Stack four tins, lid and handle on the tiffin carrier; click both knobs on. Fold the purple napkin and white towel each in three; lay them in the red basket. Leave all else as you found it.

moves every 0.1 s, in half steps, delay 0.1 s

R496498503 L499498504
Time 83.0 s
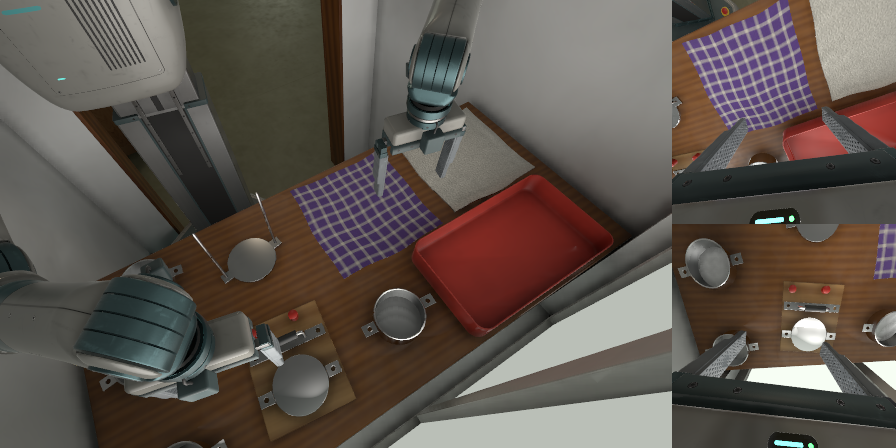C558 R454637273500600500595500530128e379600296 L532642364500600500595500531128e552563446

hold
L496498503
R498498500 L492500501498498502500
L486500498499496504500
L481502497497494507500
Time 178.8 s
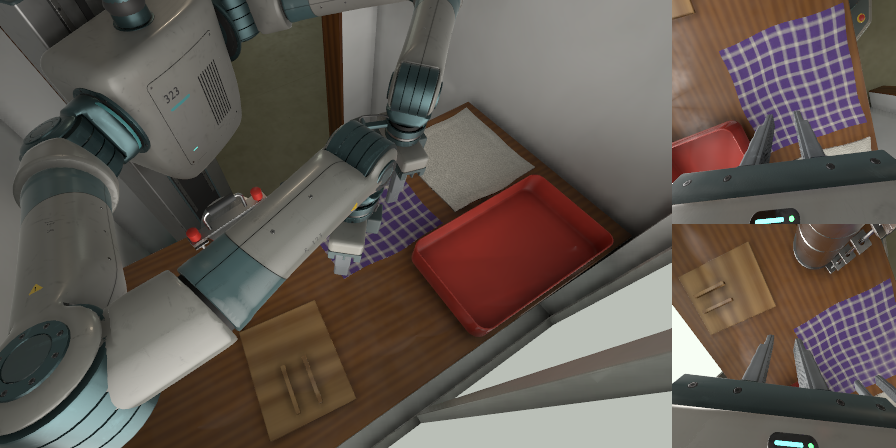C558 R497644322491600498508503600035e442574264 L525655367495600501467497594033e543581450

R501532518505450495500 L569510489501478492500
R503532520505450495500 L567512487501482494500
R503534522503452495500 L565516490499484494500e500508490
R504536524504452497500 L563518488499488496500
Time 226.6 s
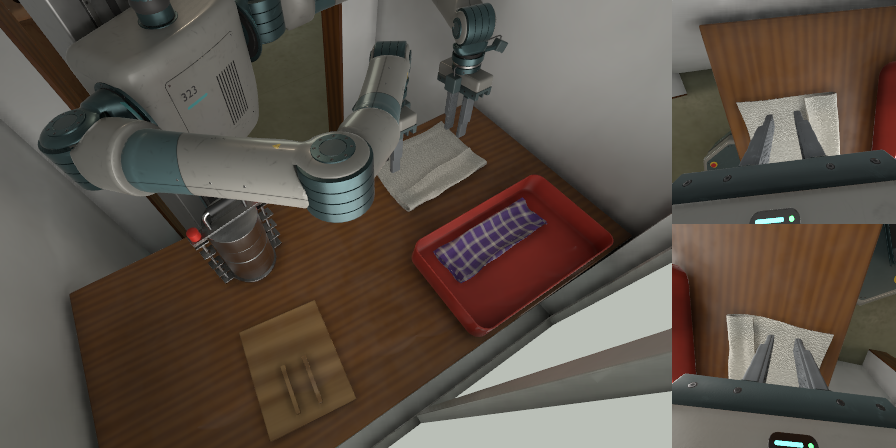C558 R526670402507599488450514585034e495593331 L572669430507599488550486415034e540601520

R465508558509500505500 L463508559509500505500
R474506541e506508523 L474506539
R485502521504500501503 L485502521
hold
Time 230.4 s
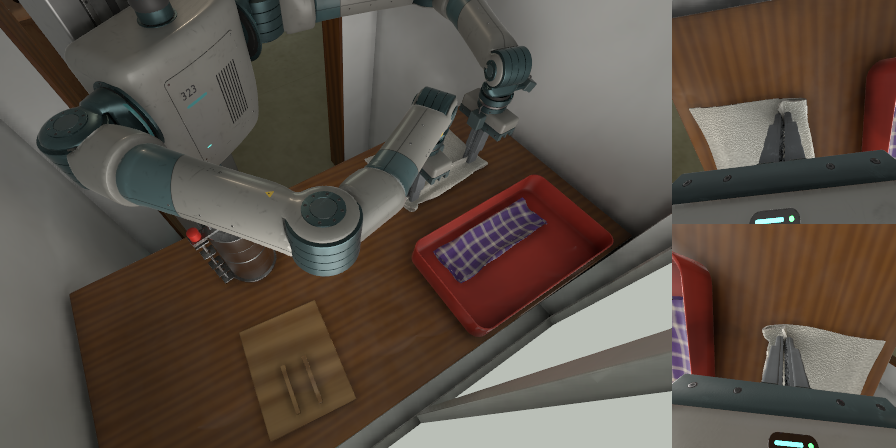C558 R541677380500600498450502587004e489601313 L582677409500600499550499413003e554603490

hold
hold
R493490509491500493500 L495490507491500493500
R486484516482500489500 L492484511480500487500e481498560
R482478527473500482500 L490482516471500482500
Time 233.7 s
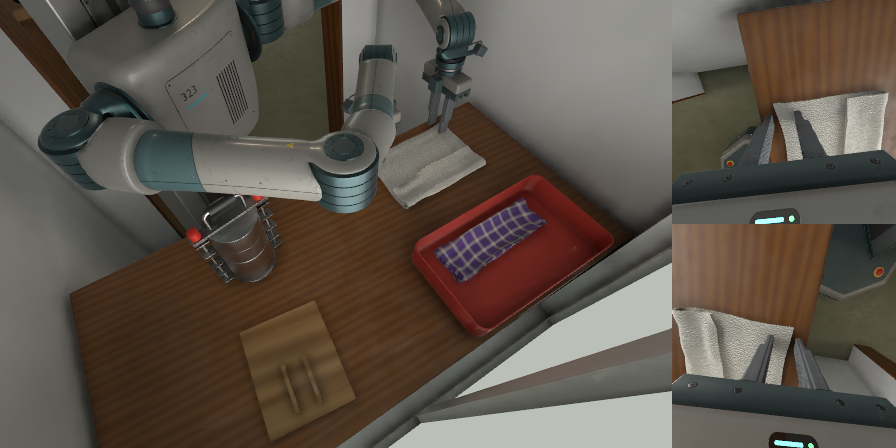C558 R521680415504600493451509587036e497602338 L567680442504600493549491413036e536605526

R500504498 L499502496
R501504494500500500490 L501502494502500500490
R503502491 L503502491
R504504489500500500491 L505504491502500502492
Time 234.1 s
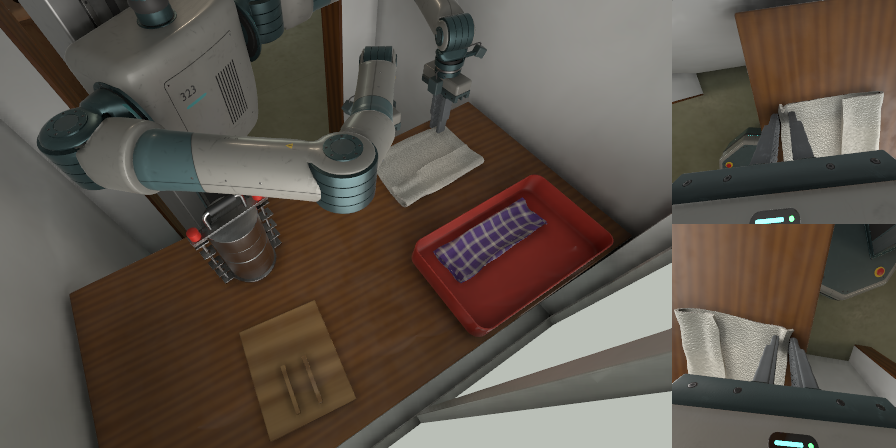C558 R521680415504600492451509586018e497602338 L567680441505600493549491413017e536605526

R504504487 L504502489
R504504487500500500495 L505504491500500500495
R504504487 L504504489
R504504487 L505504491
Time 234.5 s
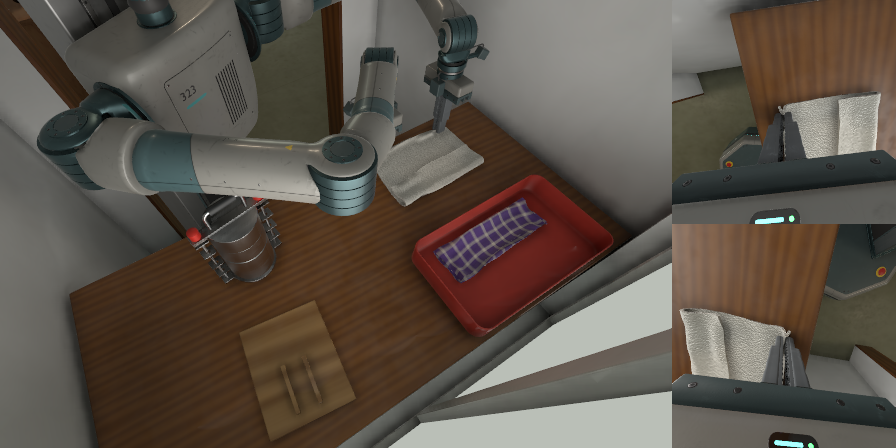C558 R522680413505600493450509586005e497602337 L568680440505600493549491413005e537605524

R502504489 L505504491
hold
R499498494 L502498498
R499492496 L500492498
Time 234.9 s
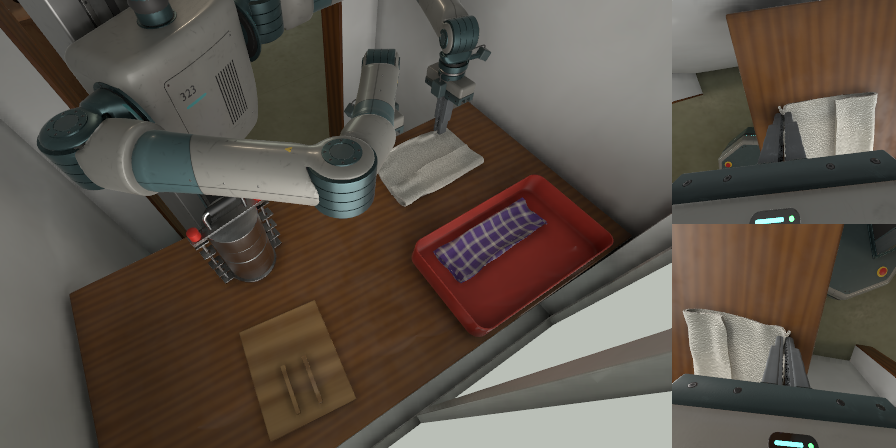C558 R523679412505600493450509586005e496602336 L568680439505600493549491413005e538605523

R497492496
hold
R496494499 L498494500
hold
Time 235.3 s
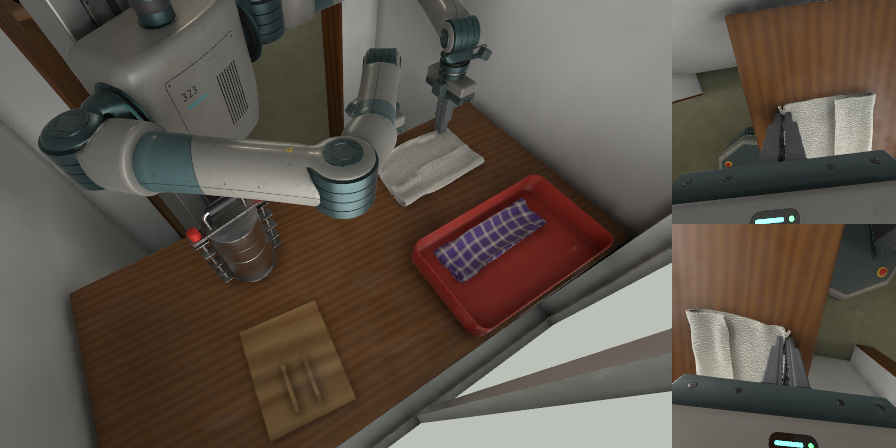C558 R523679412505600492451509586005e496601336 L569679438504600493549491413005e538605523

hold
hold
R503480483505500503500 L506480487505500503500
R511462468509500507500e497498478 L512462472509500505500e533480452
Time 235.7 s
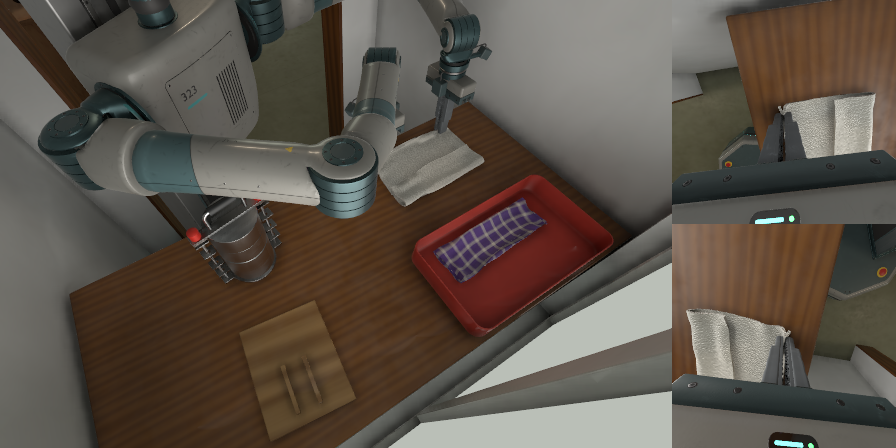C558 R523678412504600493450509586005e496601336 L569678438504600493549492413005e538605523

R519444452514502510500e484482438 L519444456513500508500
R521440442518502511500 L526438447518498509500
R526448433520502511500 L531446440520498509500
R531462428518500511500 L536458434520500509500
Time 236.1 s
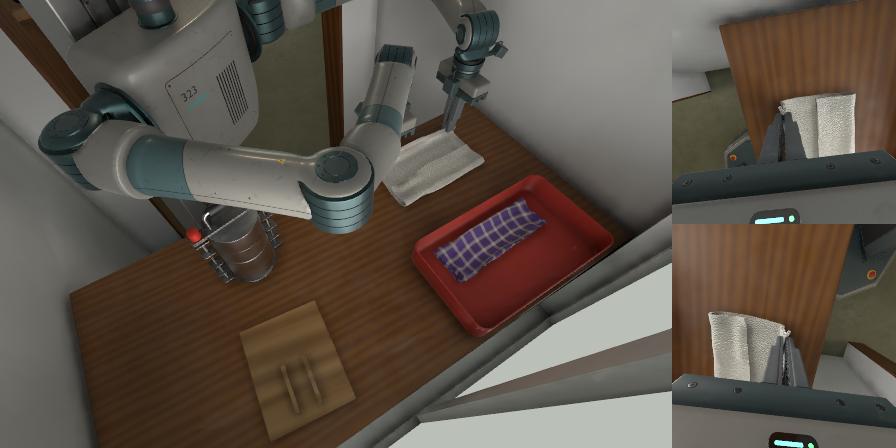C558 R527670404499600501451498587005e493598325 L573670431499600501550501413005e546601510

R536482421518500511500 L537478427520500509500e553480376
R536496421518500509500 L539494425520500509500
R534512422520500511500 L537510427520500509500
R531522426520500511500 L534520434520500509500
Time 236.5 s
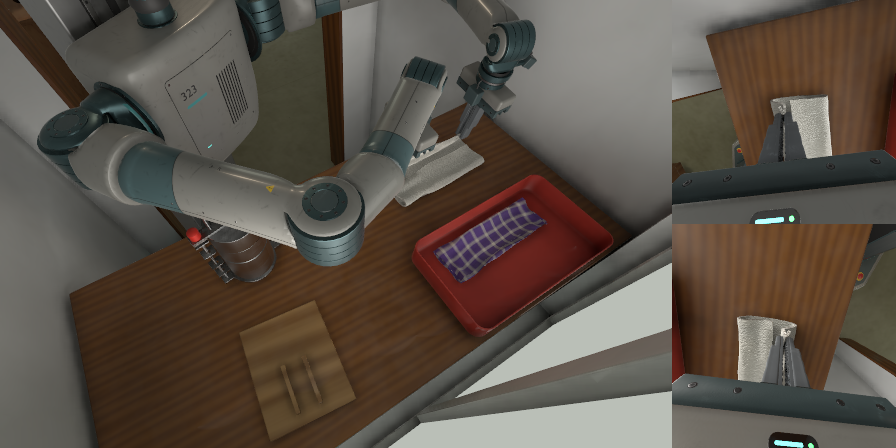C558 R533668392493599512451487586005e489601313 L579668419492599512549514414004e554598491

R528526435520500511500 L531524440520500509500
R524526444518500511521 L528522449519500507521
R519514452 L524512458
R518500459 L518498463
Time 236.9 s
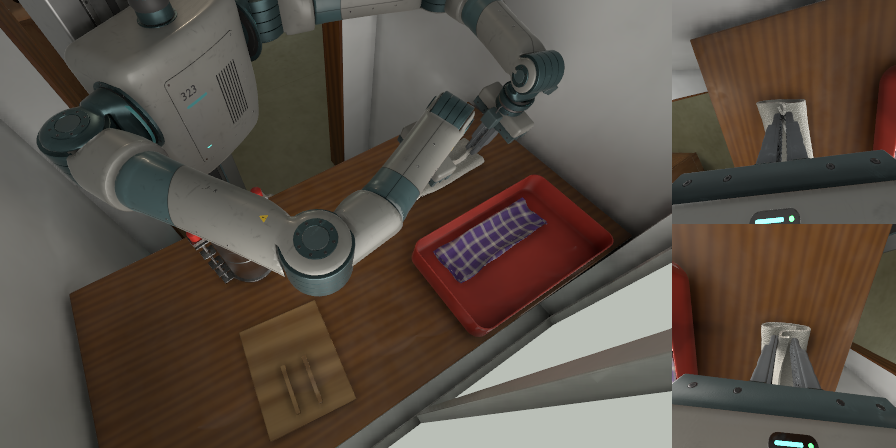C558 R537672382487597522452475584026e486608307 L584672410487597521548525416025e557600474

R517478465496502499500 L517476465497498496500
R513464468491506495500 L515462467491494493500
R508464474489520496500 L510462476491482493500
R502474486491534497504 L504472489495468493504e498486502
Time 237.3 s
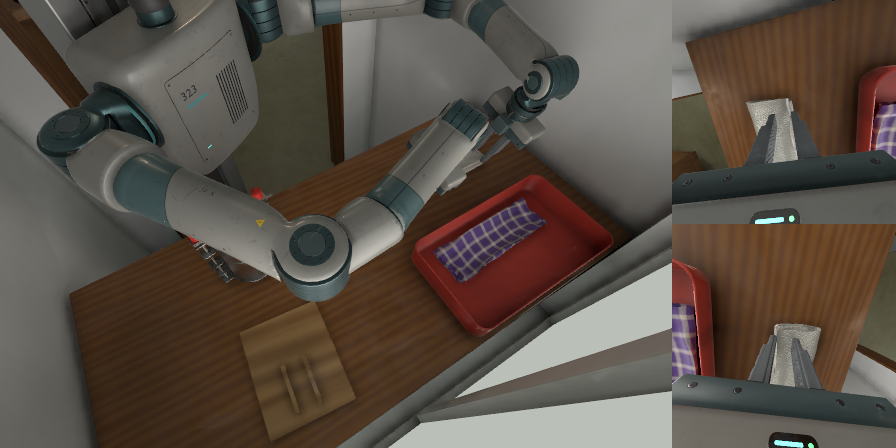C558 R540668377489597520455477586026e485605305 L587668405488598519551522417025e558598470

R495486497496544499500 L500484502499456496500
R491494506498548500500e492494485 L497494509502452498500
R489498508500550502500e492494485 L496498513502450500500
R487500510503550504503 L494500513502450500503
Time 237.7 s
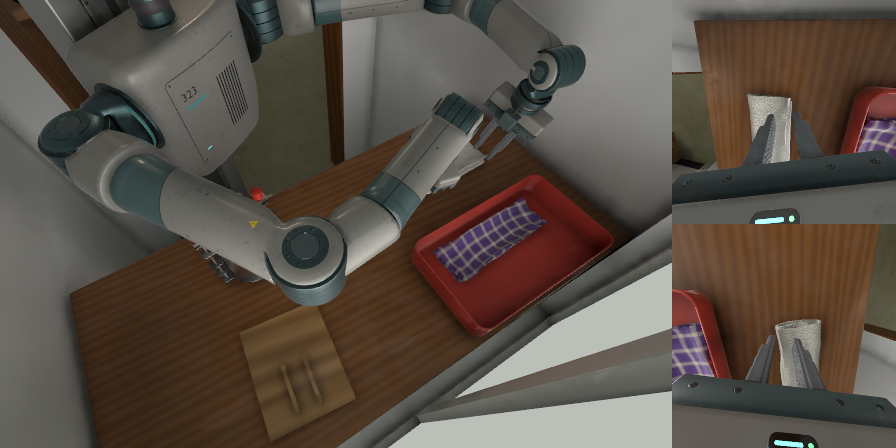C558 R540666377494598520478480595030e484603303 L587666406486598516570521432029e558597471

R487502510503550504500 L492502513504448499500
R487502510503550504500 L494502513504448499500
R487502510503550504500 L494502513504450499500
R487500510502550502504 L494500513504450499504
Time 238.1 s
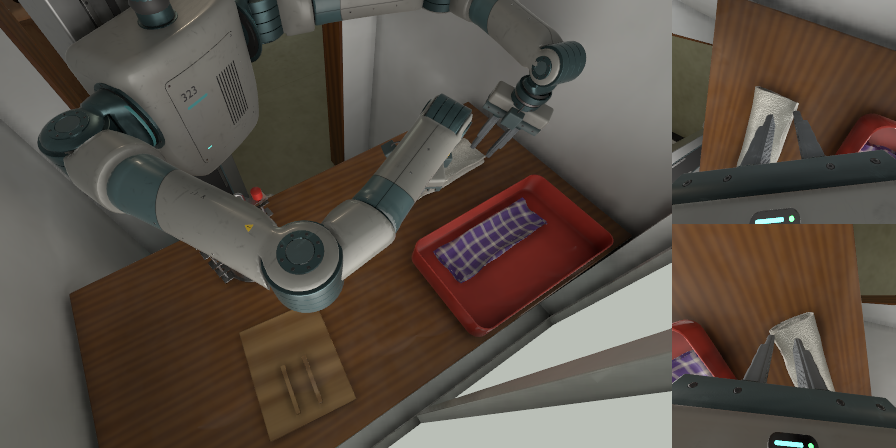C558 R538667378498598522506478597033e482603300 L587667408482598513587522455032e557598474

R487500510502550502500 L494500513504450501500
R487500510502550502500 L494500513504450501500e498504512
R489502508503550504500 L494500513502450502500e498500514
R489502508503550504503e494498491 L494500513502450500503
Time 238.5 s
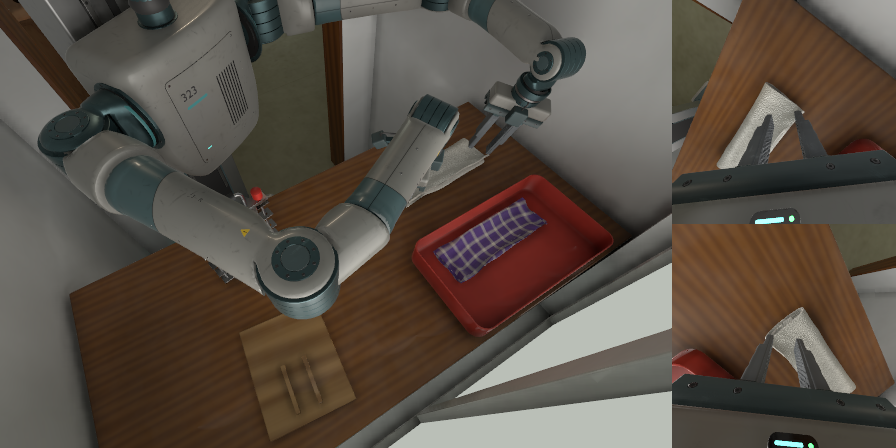C558 R537667380503597523532478592037e481603298 L586667410478597509595523481036e557598477

R487502508503550504500e494496491 L494500513504450499500
R487502510502550502500e494496491 L494502513504448499500
R487502510502550502500e497494496 L494502513504450499500
R489502510503550504504 L494502513504450499504
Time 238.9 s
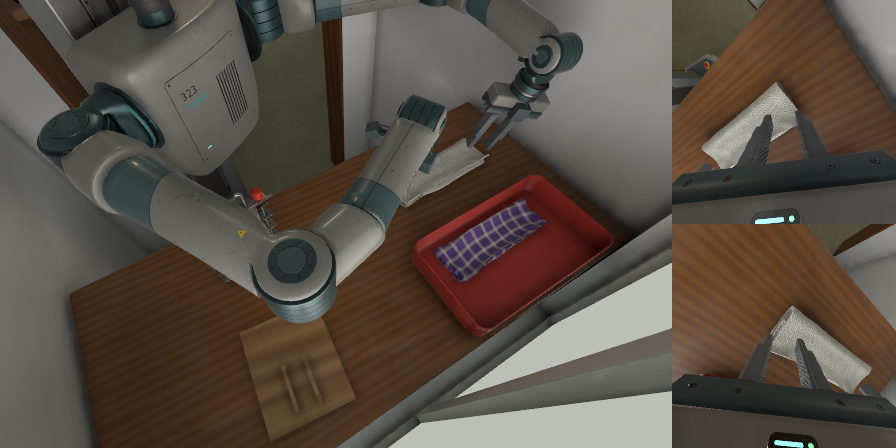C558 R535668381508597522557477579040e480602297 L586668413477597505597523509039e556598482

R489500508503550504500 L496502513504450501500
R489500506503550504500 L496500513502450502500
R487500506502550502500 L496500513502450502500
R489502506502548502500 L496500513504452499500
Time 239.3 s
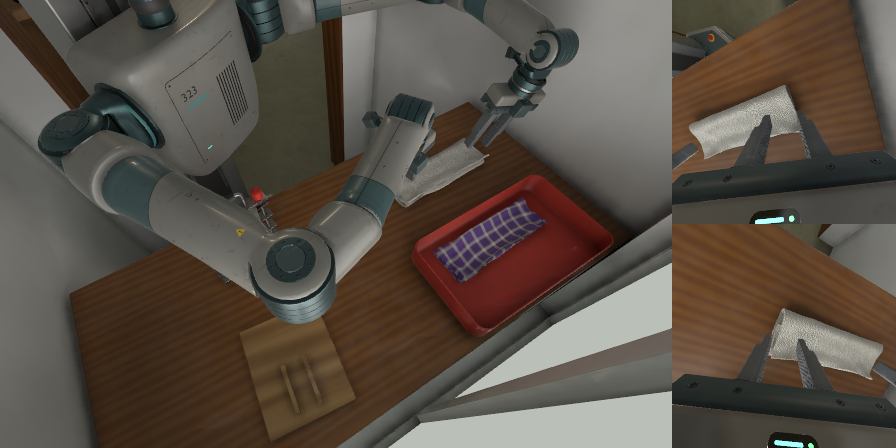C558 R534668383512597521577478560044e480601297 L585669415475597500591523536043e555599486

R491500506502536502500 L495500509502464500500
L497498505502480500500
hold
L498498500
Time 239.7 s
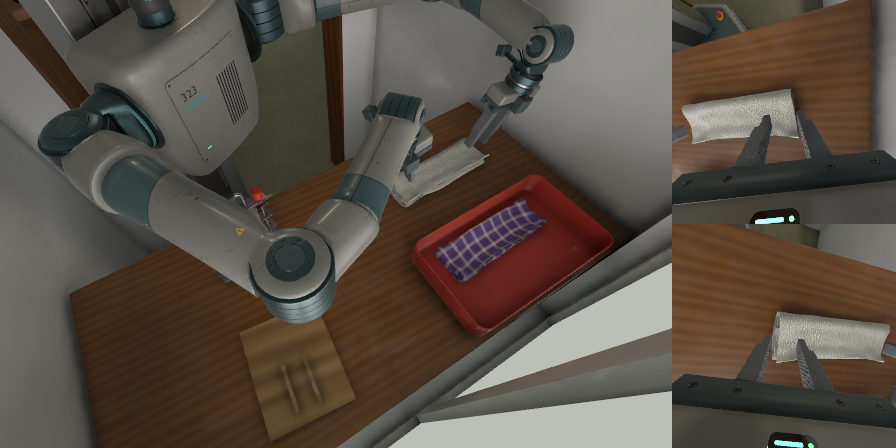C558 R533669383514597520585478547044e480601297 L585669416476597497584522550043e554599489

hold
hold
R496516501500496500500 L496516501500498500500
R496534503500494498500 L496534501500496500500
R496546503500494498500 L496546501
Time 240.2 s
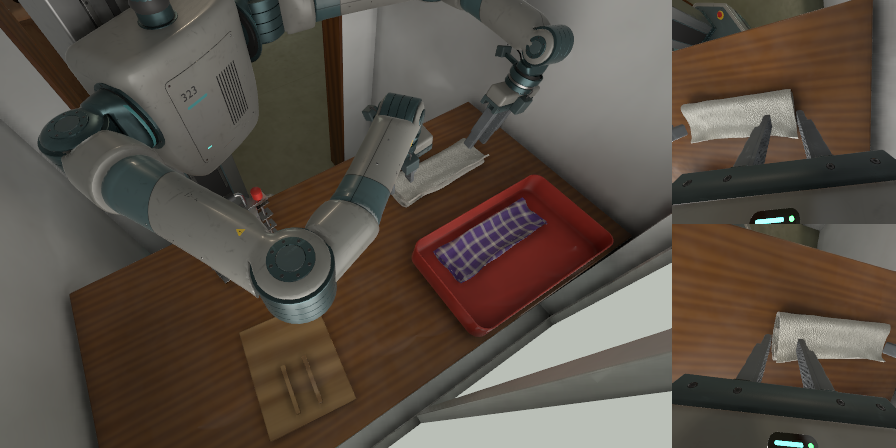C558 R533671384514597520585478548044e480602297 L585671416476597497583522550043e554600489

R498546502 L496546501
R498540500 L496540501
R498532500500498500500 L496532501
R496522501 Le501504496
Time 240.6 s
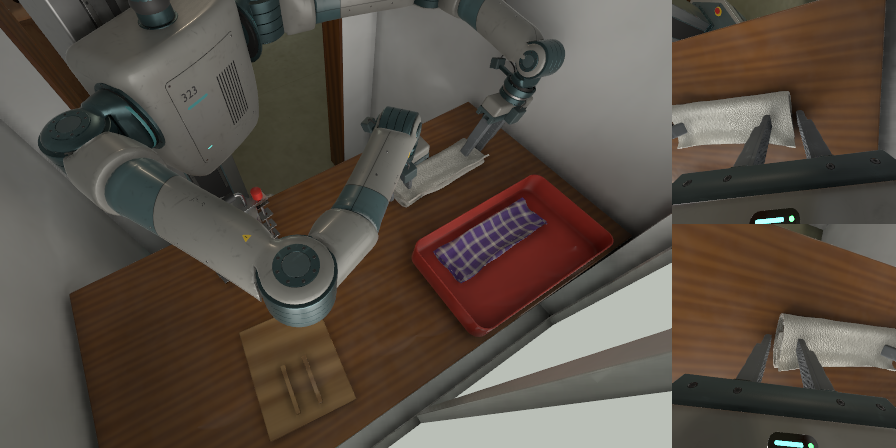C558 R533678384514597520584478550044e480607297 L585678416475597497583523551043e554604489

R498510500500500500492 L498510500500498498492
R500508502 L496508499
R507508505502500500489 L491508495500500502490
R509506505 L489506494500500502500
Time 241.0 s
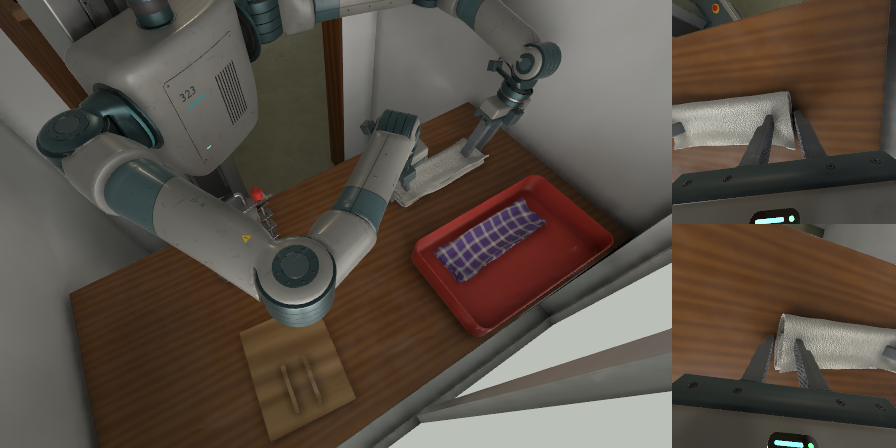C558 R533679384514597520584478550028e481608298 L585679416476597497583522552027e554603489

R509504505502500500490 L487504494500500502490
R511506506 L485504492
R509504507500500500490 L487504492500500500491
R509504507 L485504492
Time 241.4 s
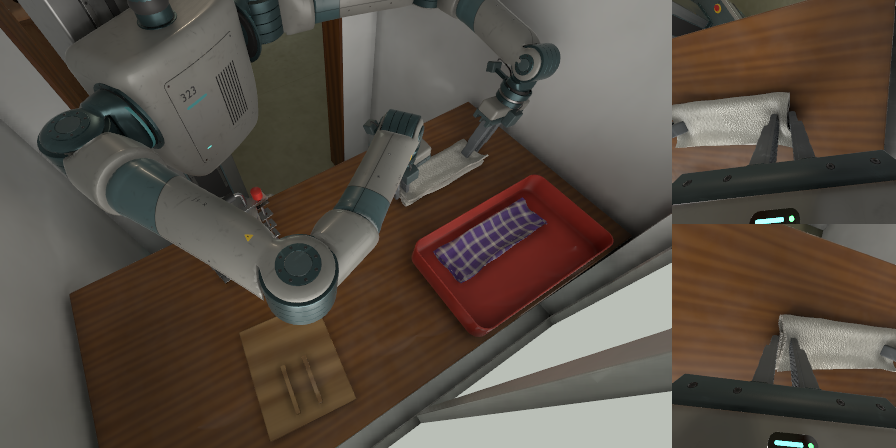C558 R534678385514597520584477550011e481608299 L583678415476597496583522552012e554603489

R509506507500500500494 L485508492500500500494
R509506507500500500494e506502509 L487508494500500500494
R507510505e506502509 L487510494
hold
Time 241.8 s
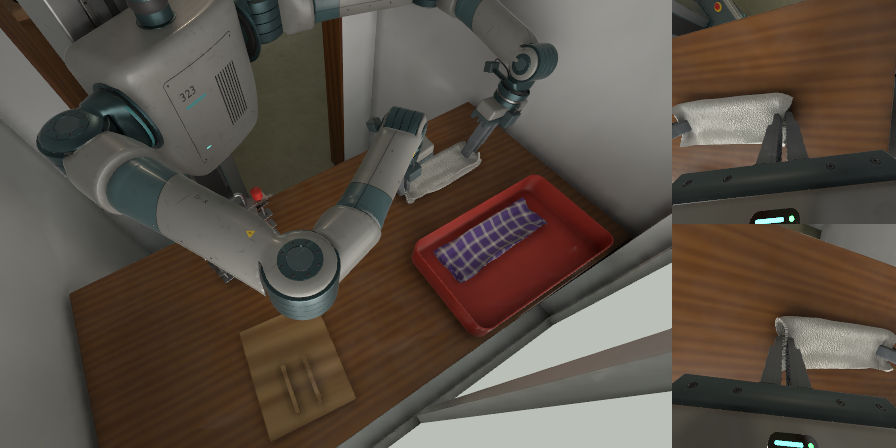C558 R536678386514597520584477550007e482608300 L582678414477597496583522552007e554603489

hold
R502504500 L492504499
R502498500 L494500501
L494498501
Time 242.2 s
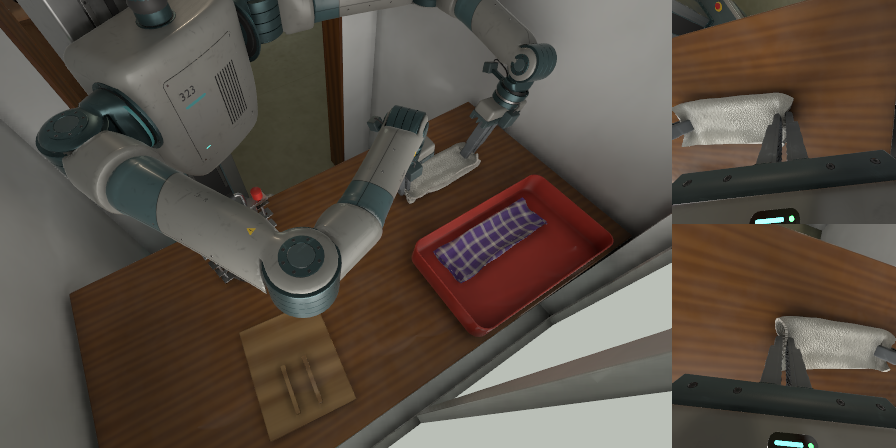C558 R536678386514597520584478550007e482607300 L581678414477597496583522552007e554603489

hold
hold
R498500500 L496500499
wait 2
R499474496 L499474494
